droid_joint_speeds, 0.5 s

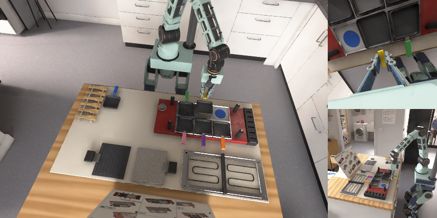R joints -27 13 12 118 -4 50 40, 347 245 91, 0 0 -100, 1 -100 0, 16. Torso joints 354. Base. Camera 1036 79 892, -57 -5 -82, -13 99 4

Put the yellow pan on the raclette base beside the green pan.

[-0.01, 0.04, 0.00, 0.03, -0.01, -0.07, 0.01, 0.94, 0.000, 0.000, 0.000, 0.000]
